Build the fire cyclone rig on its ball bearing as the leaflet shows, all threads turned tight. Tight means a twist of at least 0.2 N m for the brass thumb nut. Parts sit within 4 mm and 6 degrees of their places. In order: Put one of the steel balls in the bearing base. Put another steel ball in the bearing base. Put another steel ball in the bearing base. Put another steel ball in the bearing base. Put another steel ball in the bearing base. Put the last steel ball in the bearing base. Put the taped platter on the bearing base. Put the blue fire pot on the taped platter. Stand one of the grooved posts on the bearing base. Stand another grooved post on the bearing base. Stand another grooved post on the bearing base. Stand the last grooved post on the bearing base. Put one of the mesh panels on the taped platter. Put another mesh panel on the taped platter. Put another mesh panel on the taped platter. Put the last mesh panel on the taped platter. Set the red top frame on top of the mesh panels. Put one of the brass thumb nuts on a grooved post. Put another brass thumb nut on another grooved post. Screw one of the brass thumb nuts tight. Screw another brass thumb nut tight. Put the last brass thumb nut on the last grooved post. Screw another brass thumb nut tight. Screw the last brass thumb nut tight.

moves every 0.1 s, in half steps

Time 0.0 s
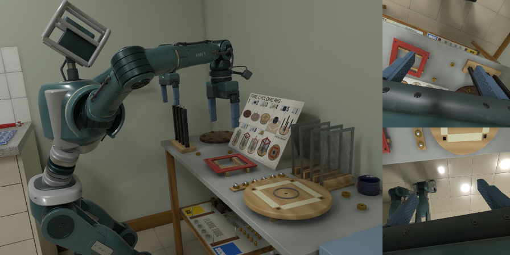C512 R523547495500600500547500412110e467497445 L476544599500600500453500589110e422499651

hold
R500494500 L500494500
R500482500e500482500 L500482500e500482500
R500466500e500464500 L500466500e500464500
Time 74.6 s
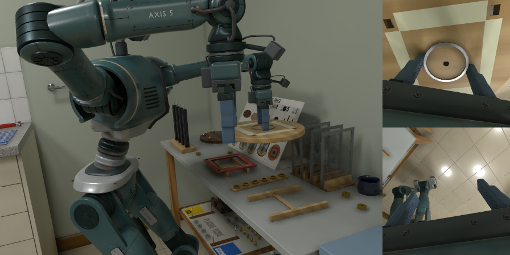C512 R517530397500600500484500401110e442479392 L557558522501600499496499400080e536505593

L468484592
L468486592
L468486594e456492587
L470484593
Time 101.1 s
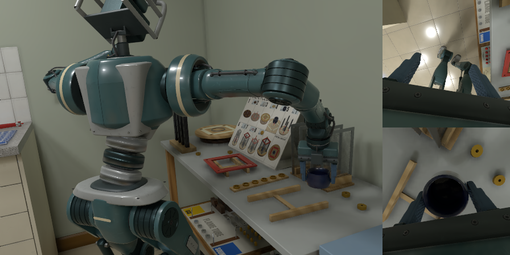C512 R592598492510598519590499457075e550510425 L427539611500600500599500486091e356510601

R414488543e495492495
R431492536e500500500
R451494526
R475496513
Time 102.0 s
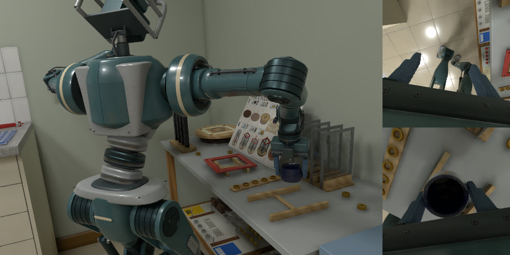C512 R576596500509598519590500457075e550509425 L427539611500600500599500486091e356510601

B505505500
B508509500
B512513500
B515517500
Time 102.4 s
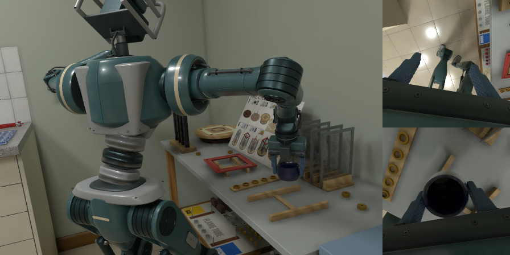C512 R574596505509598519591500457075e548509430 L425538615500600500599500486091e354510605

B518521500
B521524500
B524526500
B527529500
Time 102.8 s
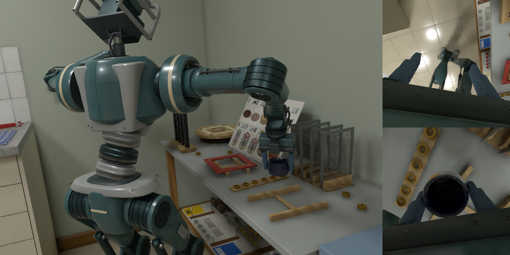C512 R569596517509598519591500457075e543509442 L420538627500600500599500486091e349510618

B529531500
B530533500
B532535500
B533537500
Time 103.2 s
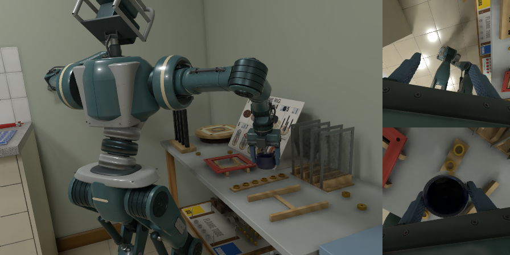C512 R562596535509598519591500457075e535509460 L412538645500600500599500486091e342510636

B534538500
B535538500
B534538500
B534538500
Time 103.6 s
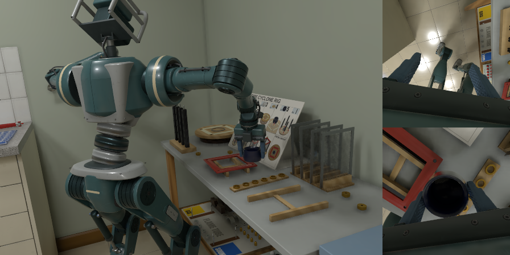C512 R553596556509598519591500457075e527509481 L404539667500600500599500486091e333510657

B534538500
B533536501
B532535501
B530533500
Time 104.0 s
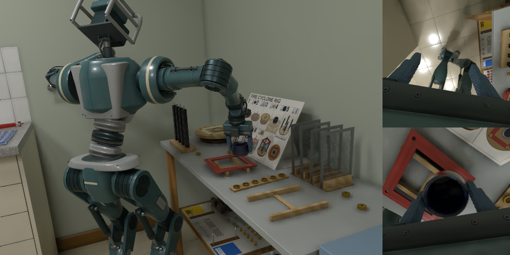C512 R545596577509598519591500458075e519509501 L395539687500600500599500486091e325510677

B529532500
B527529500
B524526500
B521523500
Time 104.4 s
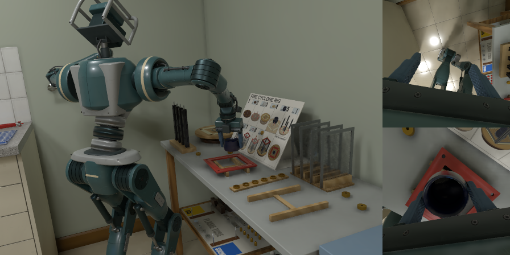C512 R538596593509598519591500458075e512509518 L389539703500600500599500486091e318510693

B518520500
B515517500
B512514500
B509510500
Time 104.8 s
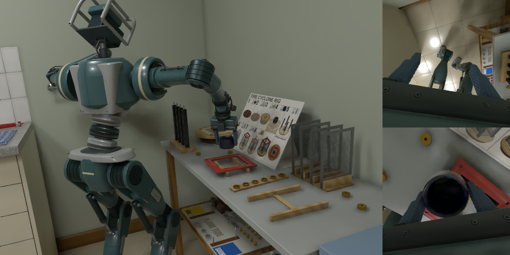C512 R534596603509598519591500458075e508509527 L385539713500600500599500486091e314510702

B505505500
hold
hold
hold
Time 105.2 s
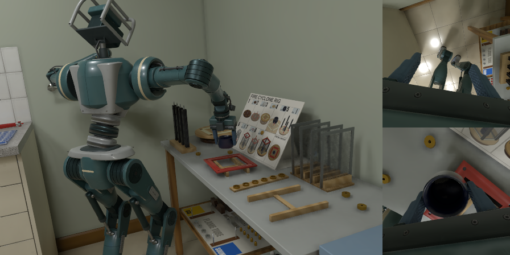C512 R534596604509598519591500458075e507509529 L384538714500600500599500486091e314510704

hold
R499500504
R500498523
R499496548
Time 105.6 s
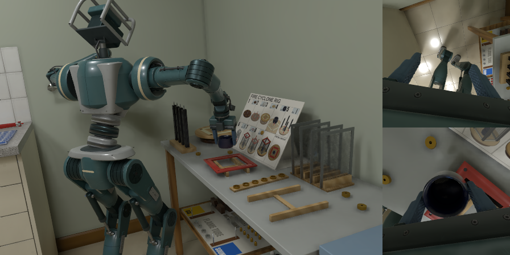C512 R534596606509598519591500458075e509510530 L384539714500600500599500486091e314510704

R498496575
R497496594
R499496602
R497494602
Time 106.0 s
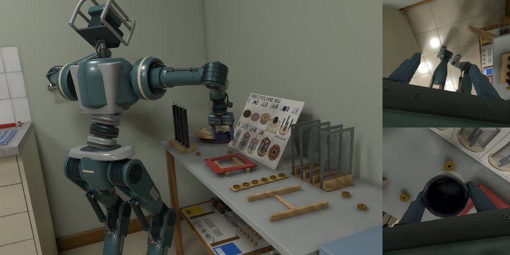C512 R533595625509598519591500458075e523513545 L384539714500600500599500486091e314510704

R498494604
R497496602
R497496602
R497494602
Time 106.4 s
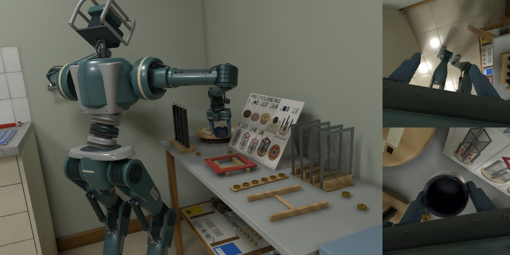C512 R532594648509598519590500457075e535517566 L384539714500600500599500486091e314510704

R499494602e527504605
R497494602500500500500
R499494602
R497494602
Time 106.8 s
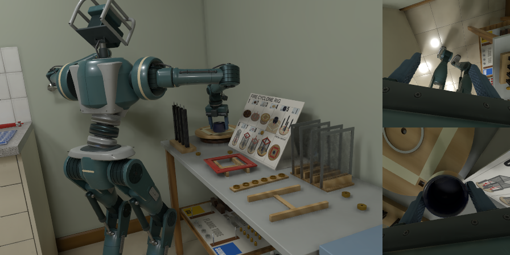C512 R532593670509598519590500457075e539518589 L384539714500600500599500486091e314510704

R497494602
R497494602
R498496596e483502596
R498498588e480498584
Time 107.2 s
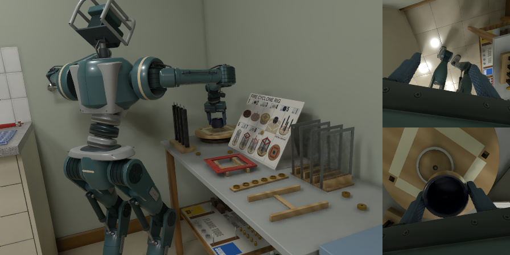C512 R531593692509598519590500457075e537519610 L384539714500600500599500486091e314510704

R500510560
R501522527
R502518506
R501506502
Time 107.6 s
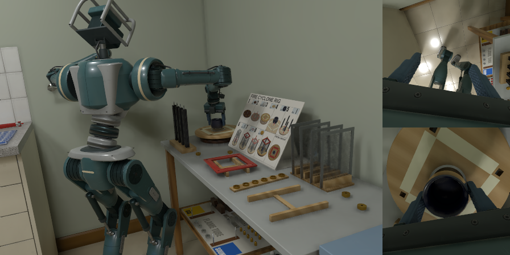C512 R531596701509598519590500457075e534521618 L384538714500600500599500486091e314510704

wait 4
R499500498
hold
hold
hold
R505508503498498501500
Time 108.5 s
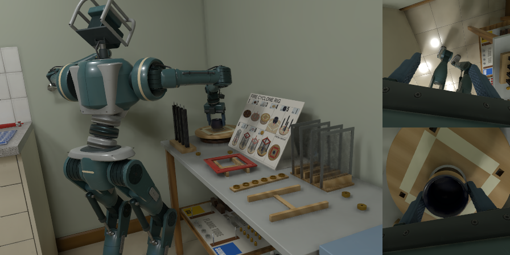C512 R531596701509598519590500457075e534521618 L384539714500600500599500486091e314510704

R510518507498498499500
R508520506
R502516501500500500515
R500508500
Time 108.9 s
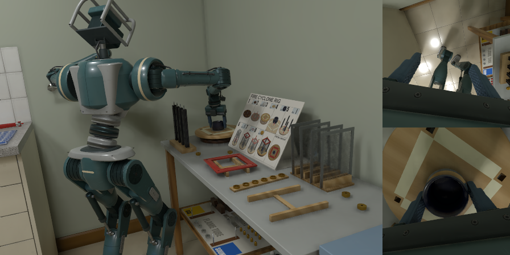C512 R533600702509598518591499458075e533523620 L384539714500600500599500486091e314510704

hold
hold
hold
hold
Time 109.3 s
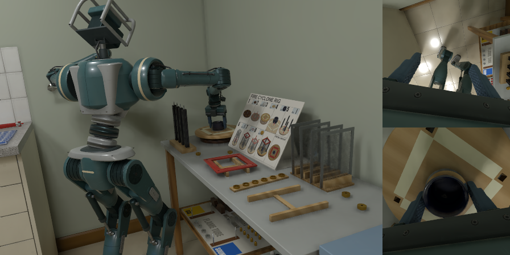C512 R533600702509598518591499458080e533523620 L384539714500600500599500486091e314510704

hold
hold
R500496500
R500474500
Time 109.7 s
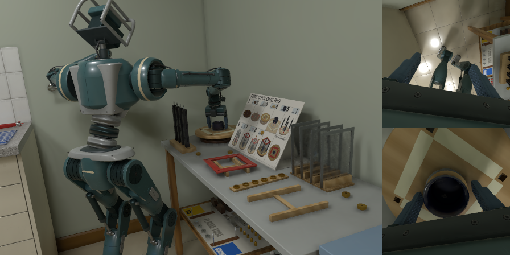C512 R533600702509598518591499458090e533523620 L384539714500600500599500486091e314510704

R498448501
R493420498
R483408492498496501490
R460412482496484499500e506458486
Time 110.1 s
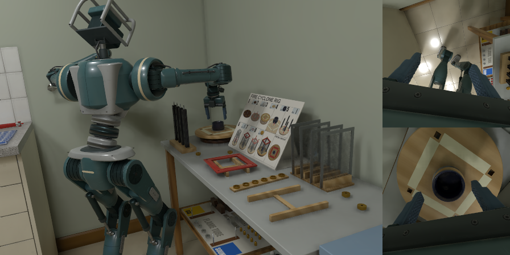C512 R531584701509598518591499459086e535517617 L384539714500600500599500486091e314510704

R434426471492470500486e503460489
R422434466490464501500
R417440463488464501491
R416440465490466501500
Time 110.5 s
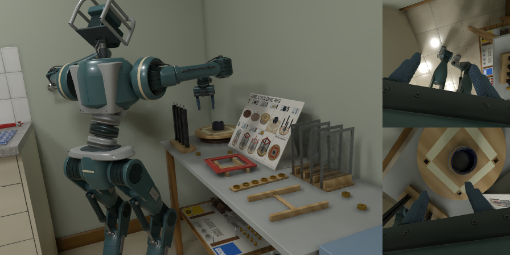C512 R515569694505599513598497482063e535510615 L384539714500600500599500486091e314510704

R416440465490466501490
R415440463490466501500
R417442463490466501490
R418440465490464501500e486464523
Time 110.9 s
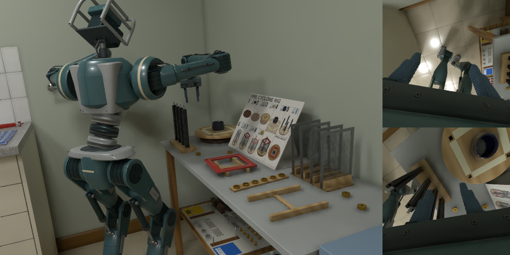C512 R497556686502600507600497508045e534504617 L384539714500600500599500486091e314510704

R418442465490464501491e483464528
R422450466490466501500e481470530
R432464471490470501500e481476530
R455500481494482502500
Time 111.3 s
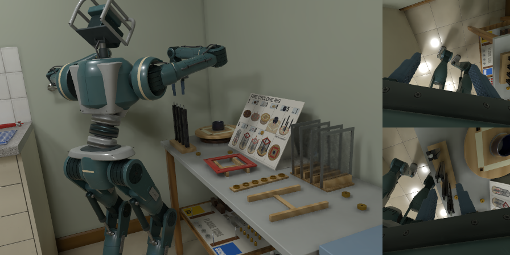C512 R480545679501600501594498533036e530497623 L384539714500600500599500486091e314510704

R479534491
R495546497
R500542500
R500526500
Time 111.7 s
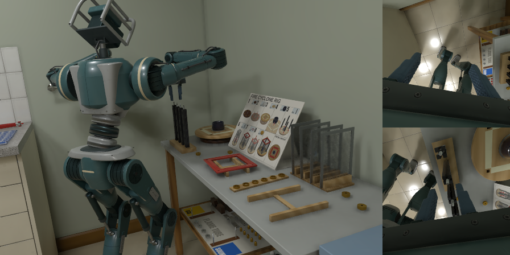C512 R478553678501600500593499536036e530501625 L384539714500600500599500486091e314510704

R500508500500500500500
hold
hold
R502522508
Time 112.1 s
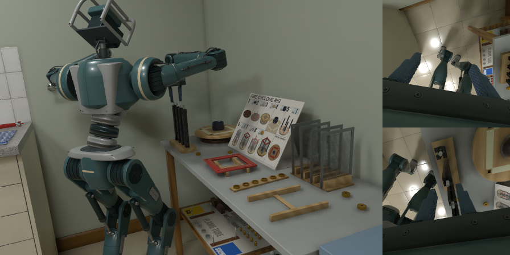C512 R478554678501600500593499536036e531501625 L384539714500600500599500486091e314510704

R504546513
R503560512
R502562508e500520506
R501558502e501522504
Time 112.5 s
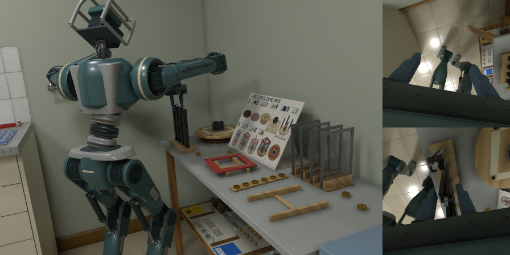C512 R478567680501600500593499536036e530506626 L384539714500600500599500486091e314510704

R500548500e502522501
R500528500
hold
hold
R500500500500500500464
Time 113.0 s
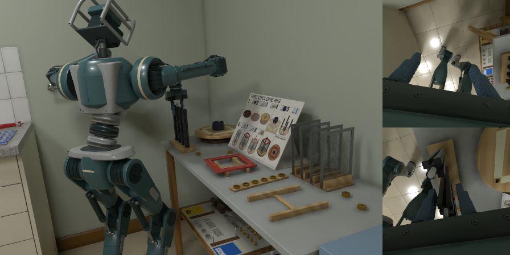C512 R478573680501600500593499536036e531509627 L384539714500600500599500486091e313510704

R500500500
hold
hold
hold
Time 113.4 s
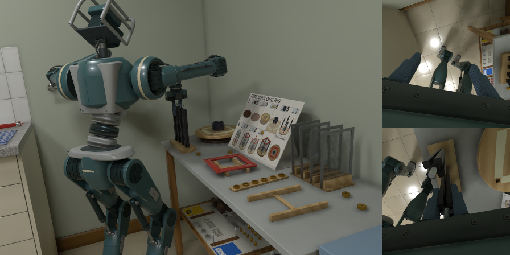C512 R478573680500600500593500536020e531509627 L384539714500600500599500486091e313510704

hold
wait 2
R500472500
R504444501
R522424504
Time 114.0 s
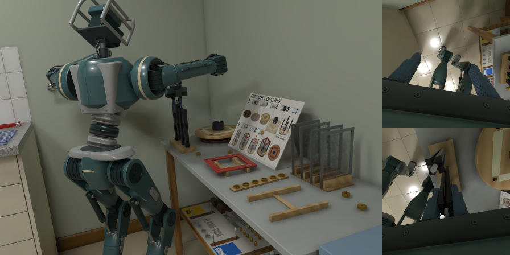C512 R479567680501600500593500536020e531507626 L384539714500600500599500486091e313510704

R545420506
R575436510
R597460512e515486456
R606472514
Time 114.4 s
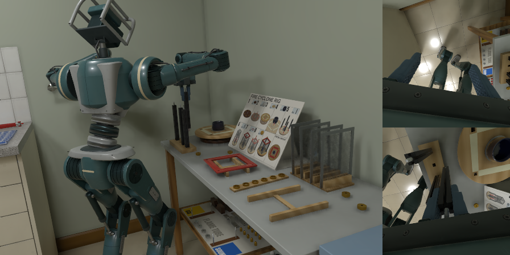C512 R493554682500600499593500536020e533503619 L384539714500600500599500486091e313510704

R608472516500500500500
R606472516
R606472514
R606474514
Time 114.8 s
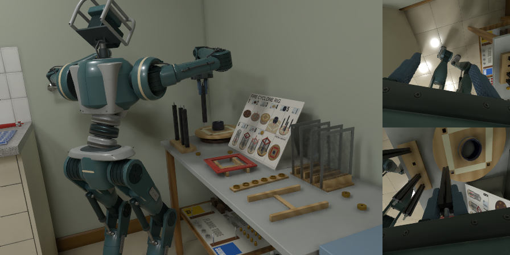C512 R517548685500600499593500536020e535503613 L384539714500600500599500486091e314510704

R608472516e498490501
R606472516e495488505
R604474515e493488519
R604484515e489492528
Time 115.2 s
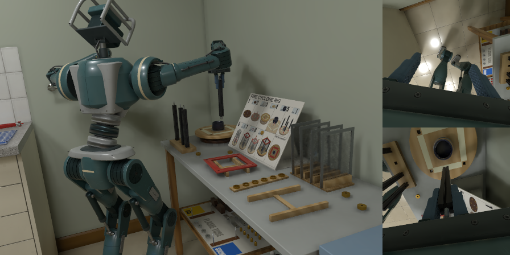C512 R540542689500600499593500536020e534501615 L384538714500600500599500486091e314510704

R602498515e487498535
R570540514e493516527
R538578508e502534506
R513582503e506532500
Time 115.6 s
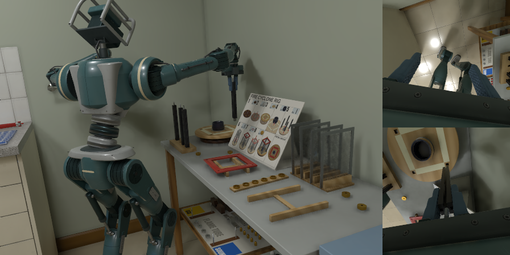C512 R556550691500600499593500536020e533504620 L384539714500600500599500486091e314510704

R502560501
R498532501
hold
hold
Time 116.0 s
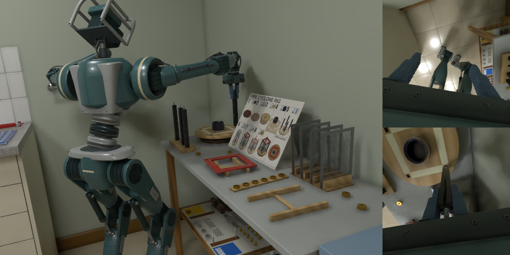C512 R557558691501600499593500536020e534507619 L384539714500600500599500486091e314510704

hold
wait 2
R499502502
R499506502
R500510500
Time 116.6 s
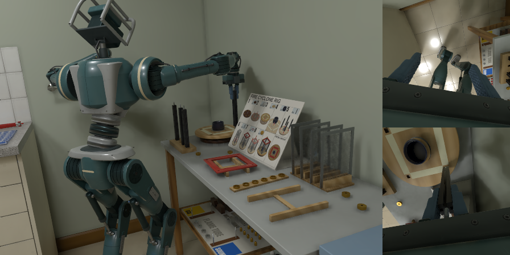C512 R556559691501600499593500536020e534507620 L384539714500600500599500486091e314510704

R499510498
R499510498
R500510500
R500508500
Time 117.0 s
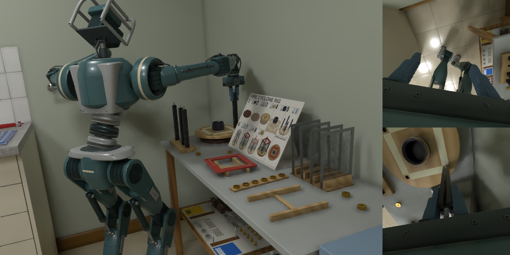C512 R556562691501600499593500536020e534508619 L384539714500600500599500486091e314510704

R500508500
R500508500
R500508500
R500508500
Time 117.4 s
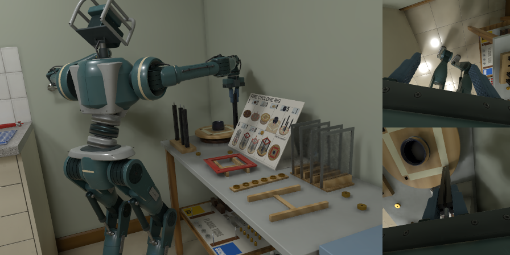C512 R556564691501600499593500536020e534509619 L384539714500600500599500486091e314510704

R500508500
R500506500
hold
hold
R500500500500500500514
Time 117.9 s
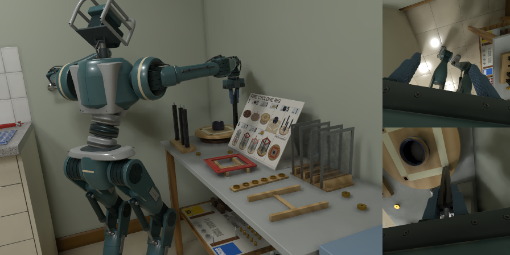C512 R557565691501600499593500536020e534510619 L384539714500600500599500486091e314510704

hold
R498500501
hold
R500496500
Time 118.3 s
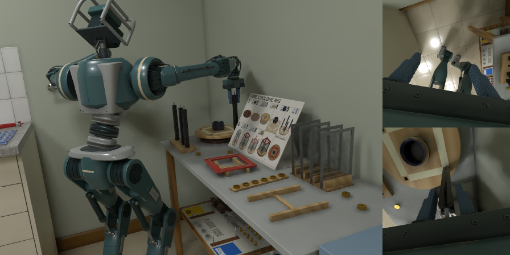C512 R556565691501600499593500536034e534510620 L384539714500600500599500486091e314510704

R499474498
R499448498
R500420500
R498400501e490456509
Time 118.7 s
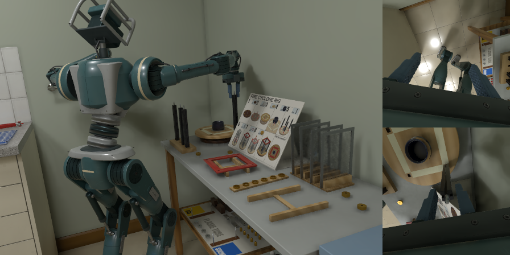C512 R556554691501600499593500536034e533506620 L384539714500600500599500486091e314510704

R495394497e488448508
R485402490
R453440474498500499500
R424484457493500498500
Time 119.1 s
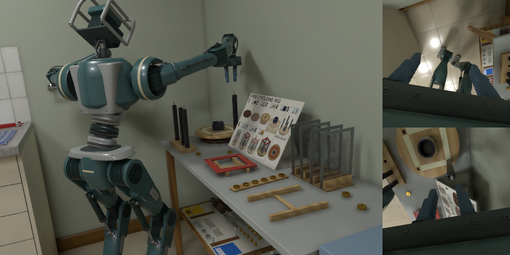C512 R551535688501600499593499536034e533497618 L384539714500600500599500486091e314510704

R410510446491500498500
R406518445491500498500
R404520446491500498500e510502462
R404520448491500498500
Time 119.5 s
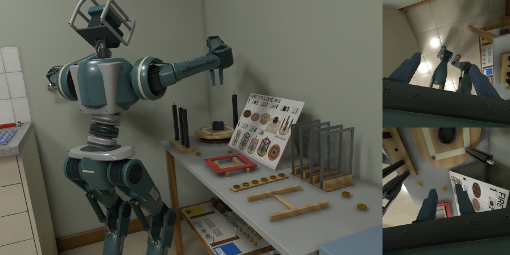C512 R532537677504600493593499536034e536499607 L384539714500600500599500486091e314510704

R402520446491500498500
R404520446492500500500
R404520448492500500500
R404518448491500498503
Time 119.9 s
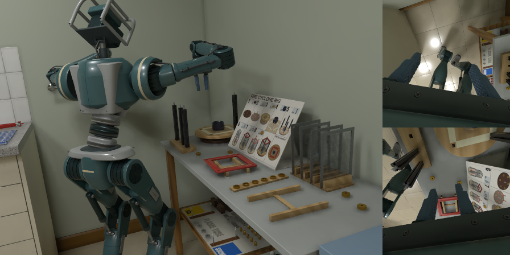C512 R511541666506599488593499536034e537500604 L384539714500600500599500486091e314510704

R404518446491500498500
R408520447491502498500e494490516
R424528457492502500500e495492518
R444534472494500502500
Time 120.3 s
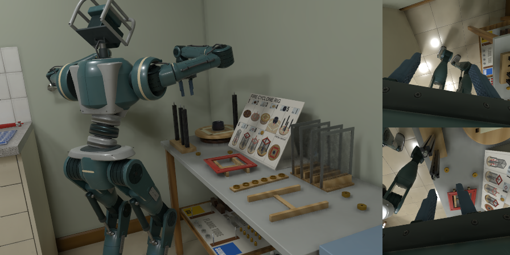C512 R492545655508598482593499535037e536498607 L384539714500600500599500486091e314510704

R471540485
R490540494
R498526499
R500508500500500500500
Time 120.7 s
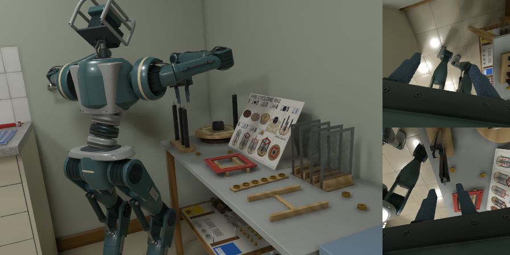C512 R488553653507598481593500536037e536501608 L384539714500600500599500486091e314510704

hold
hold
R500522500
R499546498
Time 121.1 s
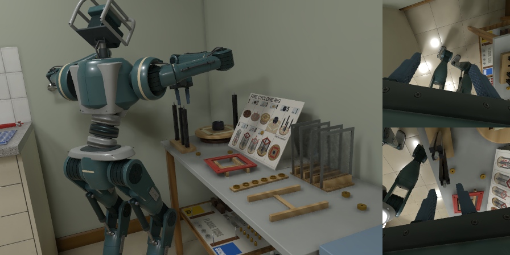C512 R488556653507598481593500536037e536502609 L384539714500600500599500486091e314510704

R499560498
R500562500
R500556500
R500548500
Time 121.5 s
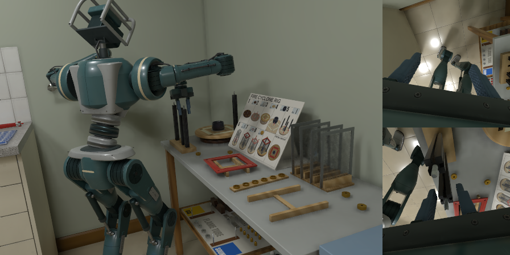C512 R488569653507598481593500536037e537507609 L384539714500600500599500486091e314510704

R500528500
hold
hold
R500498500499502498463
